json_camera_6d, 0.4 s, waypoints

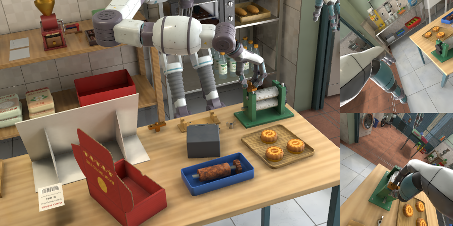R 315 -118 1689, 8 86 50, 95 -23 23, 16, tips 22 40 153, 30 76 154, 6 76 154. L 665 -389 1822, 9 85 51, -31 -47 83, 119, tips 21 14 152, 30 -130 154, 6 -130 154. Base. Camera 959, -9 -85 -51
{"right": {"position": [0.315, -0.118, 1.689], "rotation": [-0.312, -0.456, 0.834, 0.946, -0.226, 0.231], "gripper": 0.016, "thumb": [0.022, 0.040, 0.153], "index": [0.030, 0.076, 0.154], "middle": [0.006, 0.076, 0.154]}, "left": {"position": [0.665, -0.389, 1.822], "rotation": [-0.946, 0.232, -0.228, -0.314, -0.466, 0.827], "gripper": 0.119, "thumb": [0.021, 0.014, 0.152], "index": [0.030, -0.130, 0.154], "middle": [0.006, -0.130, 0.154]}, "base": [0.000, 0.000, 0.000]}

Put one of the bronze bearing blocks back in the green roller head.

{"right": {"position": [0.316, -0.108, 1.694], "rotation": [-0.312, -0.455, 0.834, 0.946, -0.226, 0.230], "gripper": 0.002, "thumb": [0.027, 0.068, 0.143], "index": [0.029, 0.058, 0.148], "middle": [0.007, 0.067, 0.150]}, "left": {"position": [0.665, -0.389, 1.822], "rotation": [-0.946, 0.232, -0.228, -0.314, -0.466, 0.827], "gripper": 0.119, "thumb": [0.021, 0.014, 0.152], "index": [0.030, -0.130, 0.154], "middle": [0.006, -0.130, 0.154]}, "base": [0.000, 0.000, 0.000]}
